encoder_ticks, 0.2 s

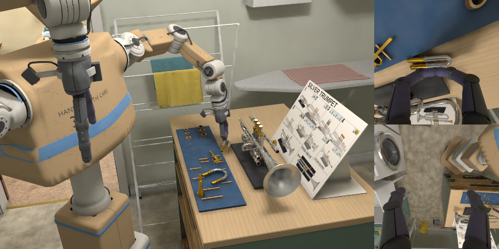R joints 163 27 -124 105 -84 61 27, 297 -258 480, 0 0 -100, -57 82 0, 126, tips 0 -74 146, 0 74 147. L joints 37 87 -71 96 -47 -9 18, 270 567 37, 16 4 -99, -21 98 0, 0, tips 0 5 130, 0 -8 130. Torso joints 627. Base. Camera 728 -716 784, -40 80 -44, 91 42 -6
3900,2350,635,3245,1091,2738,2353,126,0,-74,146,0,74,147,2470,3037,1239,3146,1515,1940,2256,0,0,5,130,0,-8,130,627,0,0,2048

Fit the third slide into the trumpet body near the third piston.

3899,2350,634,3244,1091,2738,2353,126,0,-74,146,0,74,147,2453,3009,1229,3117,1543,1932,2245,0,0,4,129,0,-6,129,627,0,0,2048
